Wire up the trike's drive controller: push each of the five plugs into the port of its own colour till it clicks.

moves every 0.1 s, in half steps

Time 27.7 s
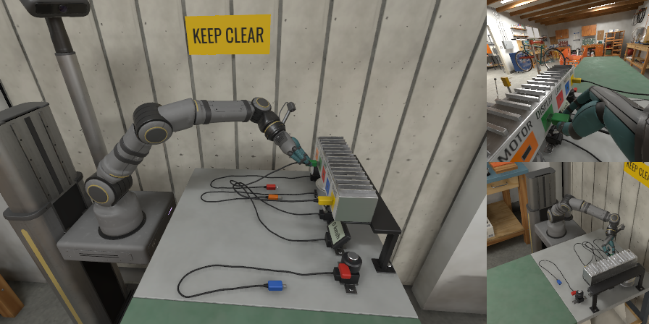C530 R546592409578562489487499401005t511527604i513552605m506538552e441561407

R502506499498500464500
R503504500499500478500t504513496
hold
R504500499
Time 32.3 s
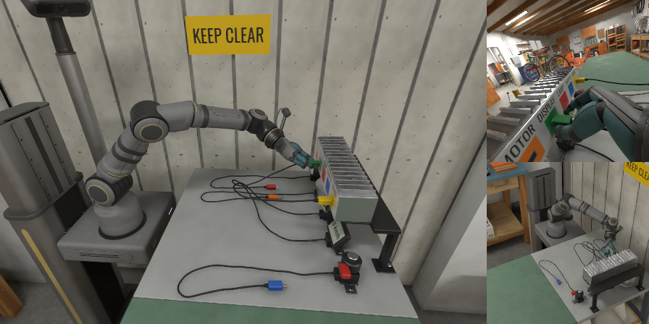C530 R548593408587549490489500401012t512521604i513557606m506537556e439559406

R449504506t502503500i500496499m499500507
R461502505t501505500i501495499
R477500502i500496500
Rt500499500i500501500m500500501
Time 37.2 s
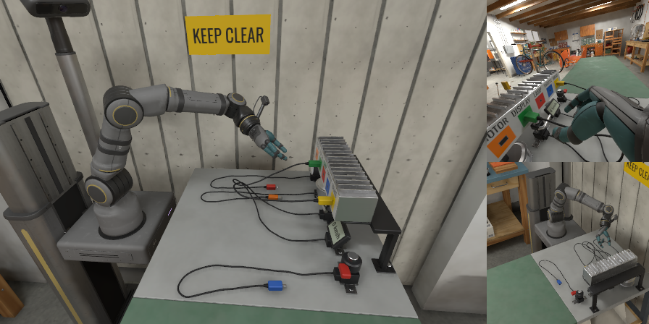C530 R526588413578562490487500401021t513516604i513563605m505537562e424550408

R377528543505504534500
R386542541505504534500
R402554536504502532500
R434558525503502528500
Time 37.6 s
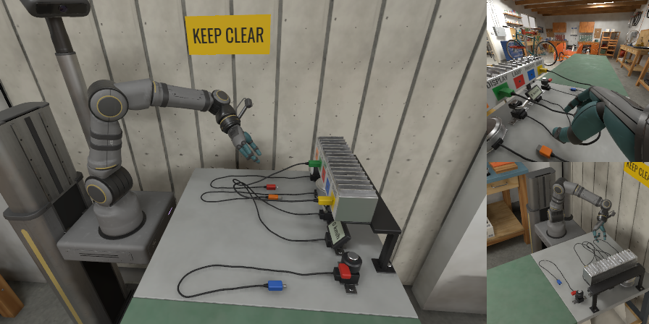C530 R508595420566574491486500401021t513516604i513563605m505537562e414546411

R462552513503502520500
R484536505
hold
hold
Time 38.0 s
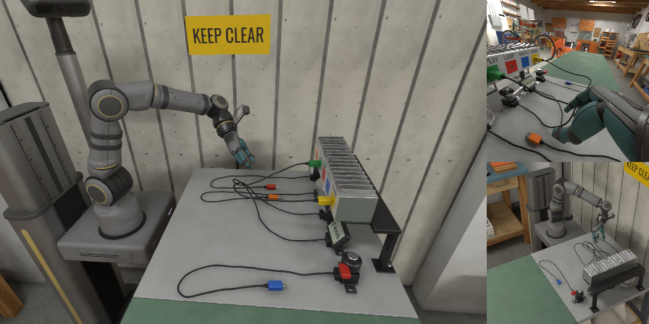C530 R505600421561579491485500401021t513516604i513563605m505537562e414546411

hold
hold
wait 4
R522504496
R544512492
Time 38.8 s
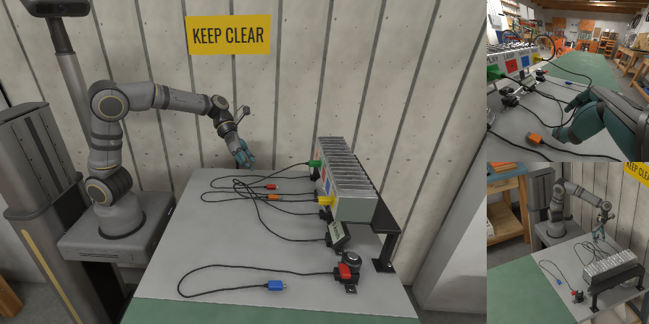C530 R506601421561579491485500401021t513516604i513563605m505537562e414547411

R579524488e582530476
R600538487e604544475
R596558488
R576580491
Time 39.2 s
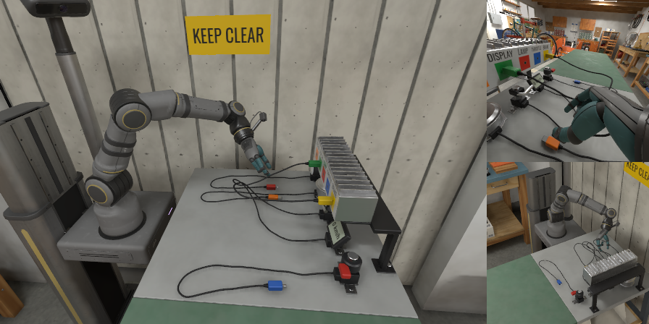C530 R520607419560579491485500401021t513516604i513563605m505537562e428552408

R545594493
R522602496t500503500i500498500
R509600498t500505500i500496500
R499592498
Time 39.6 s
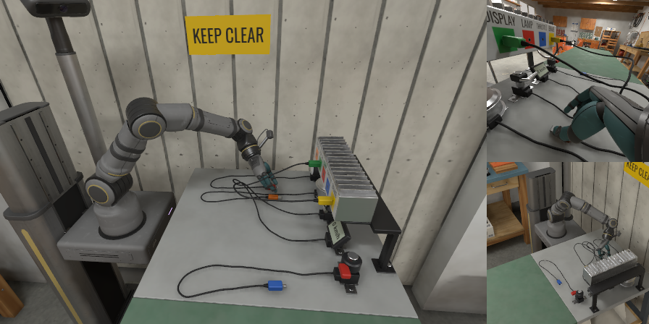C530 R524622419561579491485500401016t513519604i513560605m505537562e437558407

R490572500t500504500i500496500
R483550500t500503500i500496500
R483530500t500503500i500496500
Rt500503500i500496500
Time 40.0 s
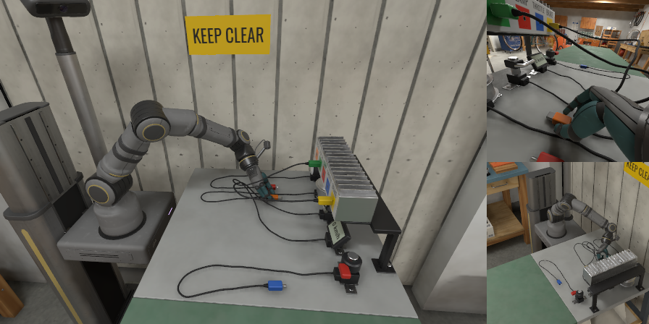C530 R522630419561579491485500401011t513523604i513556605m505537562e440560408

Rt500504500i500496500
Ri500496500
Rt500504500i500495500
Rt500502499i500498499
R500496500500498500500t500507498i501493498m500500499
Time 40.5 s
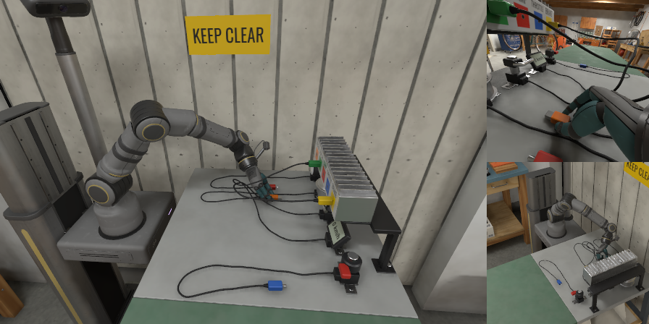C530 R521631419561579491485500401007t513525604i513553605m505537562e439560407

R500480500t501512496i502488496m500500497
R501456502t501513496i502488496
R502422503500496500500t501513496i502487496m500500497
R506392505m500500497
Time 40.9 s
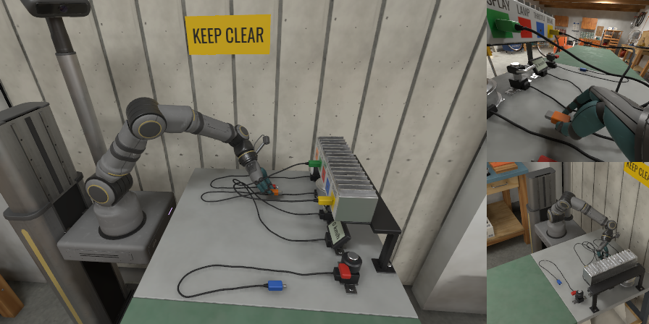C530 R522624420561579492487500401005t513526604i514552605m505537559e437558407

R516370508500494500500
R528362511500494500500m500500497
R552370513500494500500
R574386515499494498500
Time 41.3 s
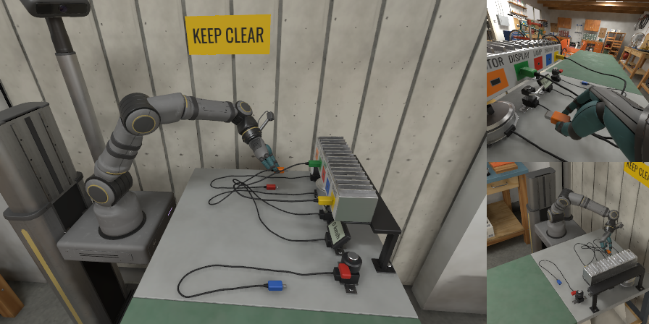C530 R527603422561579494490500401005t513526604i514551605m506537556e433555408

R587412512m500500498
R588438507499496498500
R577462499
R563478497m500501498
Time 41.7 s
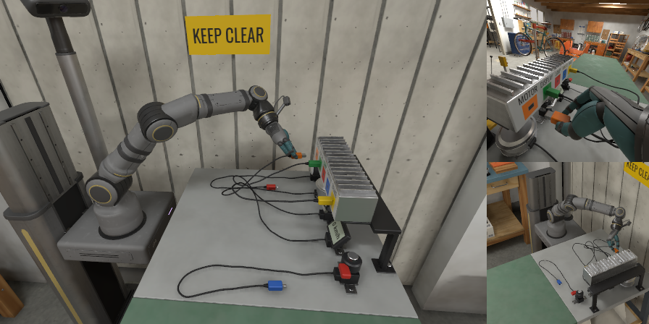C530 R538594423561579494491500400005t513526604i514551605m506537554e442562412

R542490496
hold
hold
R503498498
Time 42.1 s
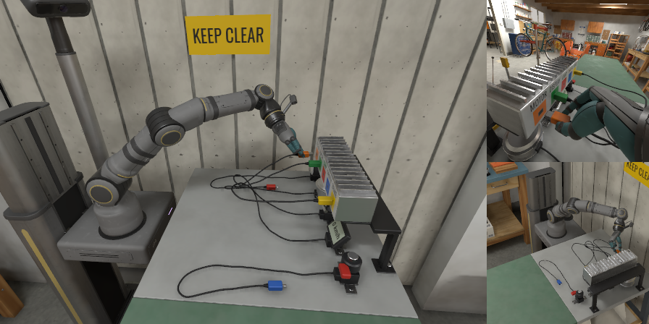C530 R544593423561579494492499400006t513526604i514551605m506538553e446566414

hold
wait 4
R507498500500504503500
R514498502501506504500
R518498501501506504500
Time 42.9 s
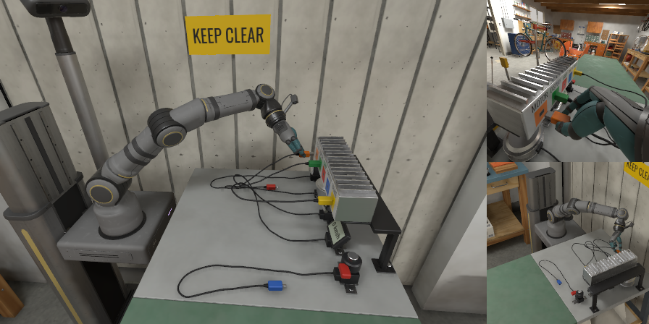C530 R545592423561579494491499400006t513526604i514551605m506538553e448568416

R519500498500504500500
R516500498499502486500
R512502499497502470500
R506504498496502458500
